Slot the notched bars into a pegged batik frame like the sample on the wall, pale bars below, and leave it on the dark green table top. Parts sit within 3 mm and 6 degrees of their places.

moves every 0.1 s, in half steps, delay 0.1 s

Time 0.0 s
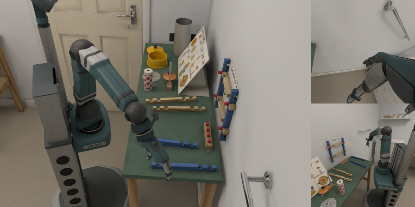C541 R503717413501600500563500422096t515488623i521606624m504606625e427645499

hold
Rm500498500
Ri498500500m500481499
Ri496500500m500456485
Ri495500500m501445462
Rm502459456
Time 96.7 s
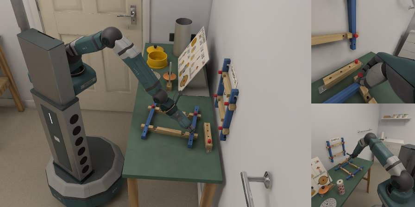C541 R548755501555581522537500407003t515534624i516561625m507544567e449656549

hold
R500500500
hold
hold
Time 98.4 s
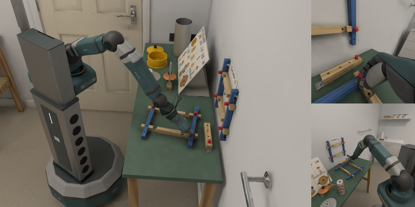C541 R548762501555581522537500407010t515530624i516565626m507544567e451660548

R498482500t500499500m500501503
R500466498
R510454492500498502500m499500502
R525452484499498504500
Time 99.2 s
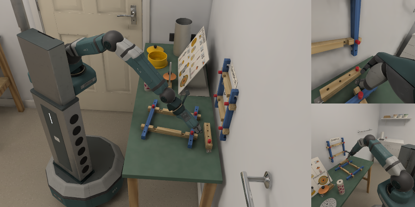C541 R555750496550584522539500408011t515529624i515565626m506545572e452661547

R551534463496492507500
R531544477497496503500m500499501
R513542489498498501500m500500501
R503536497m500500501
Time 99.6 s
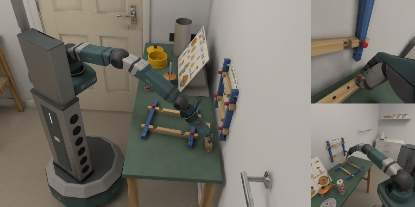C541 R567755488542588522545501411011t515529624i515565626m506544573e458682543

R500520500
R500508500
hold
hold
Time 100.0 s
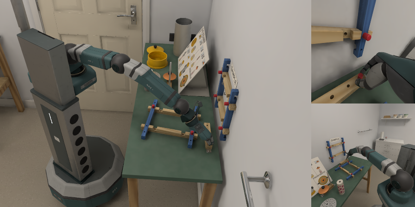C541 R568761487542588521546500411011t515529624i515565626m506544574e459687543

hold
Rt500502499i500497499
R498498500t501506499i501494499m500500498
Rt500501500i500498500m500500501
Rt500503499i500497499m500500499
Rt500503499i500496499m500500497
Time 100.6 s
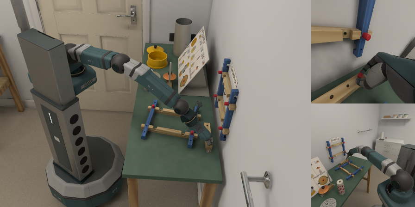C541 R568761487542588521545500411006t516532624i516562625m506544573e459687542

hold
R500500502m500500497
Rm500500497
Rt500503500m500500497
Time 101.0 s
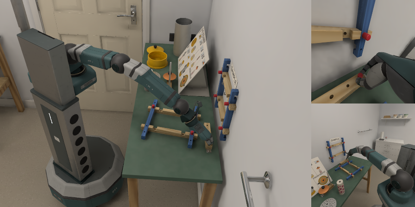C541 R568761487542588521545500411005t515532623i516560625m506544570e459686542

Rm500500497
hold
R500488500t500504499
R500470500
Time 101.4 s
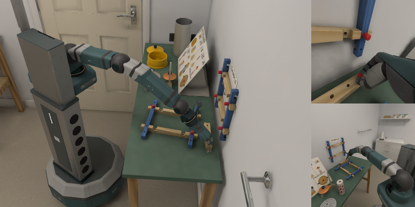C541 R568761487542588521546500411005t515533624i516560625m506544567e459686543

R498456500
R493456502
R476452506500502500500
R451440514500504498500
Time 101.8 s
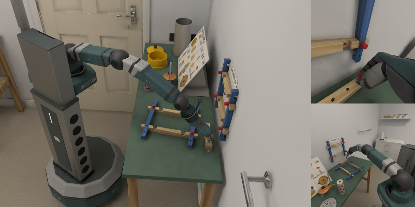C541 R567754487542588521545500411004t515533624i516560625m506544567e458680543

R424434522500504498500
R403442531500504500500
R389458538502504500500
R381476544501504502500
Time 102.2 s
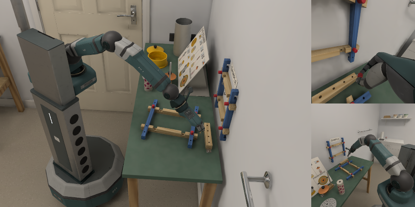C541 R553741491544588520543499410004t515533624i516560625m506544567e448656547

R381490546
R383498547500502502500
R381502546501504502500
R379508546501506502500
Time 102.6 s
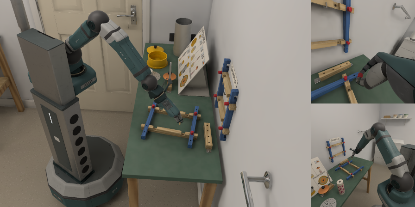C541 R527737501544588518540499408004t515533624i516560625m506544567e434637554

R383522545501506502500
R388540542501506502500
R402552537
R420558531500504502500
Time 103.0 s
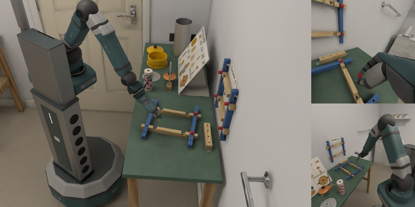C541 R502742510545588517536499407004t515533624i516560625m506544567e422628559

R446554519
R473542510501502502500
R491526502
R498512500
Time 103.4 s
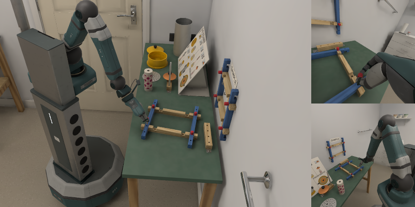C541 R490753515544588516534500406004t515533624i516560625m506544567e423629557

hold
hold
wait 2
R500506500
R500514500
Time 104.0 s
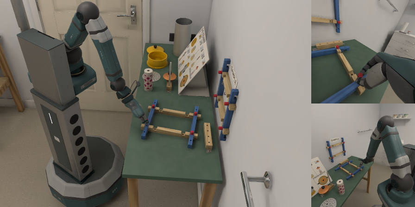C541 R490754515544588516534500406004t515533624i516560625m506544567e424630556

hold
hold
hold
R500500500
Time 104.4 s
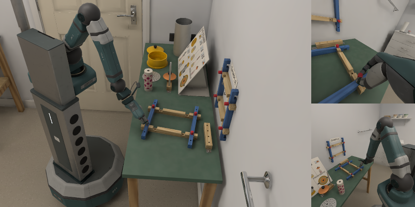C541 R490756515544588516534500406004t515533624i516560625m506544567e425631555

hold
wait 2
R500510500
R500522500
R500528502
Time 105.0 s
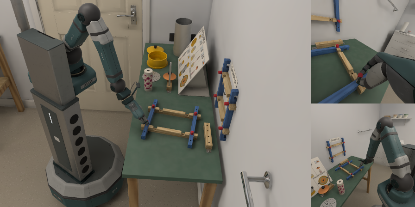C541 R490757515544588516534500406004t515533624i516560625m506544567e426631555

R500524502t501503499
Rt500501500i500499500
Rt500499500i500501500
Rt500497500i500503500
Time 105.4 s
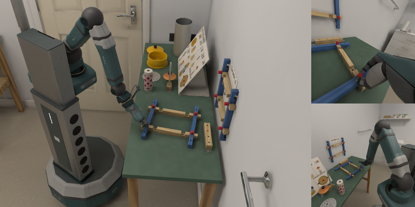C541 R490761515544588516534500406004t515533624i516561625m506544567e429634553

Ri500502500
hold
Rt500499500i500501500m500500502
R500496500t500494500i500507500
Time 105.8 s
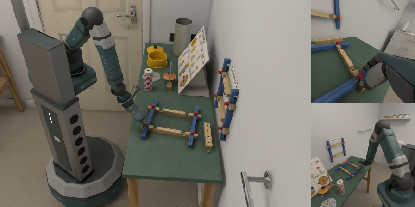C541 R490761515544588516534500406008t515530624i516563625m506544567e429634553

R500474500t500491500i500509500m500500502
R498446501m500500502
R490414508497496505500m500500502
R482390514495490511500m500500505
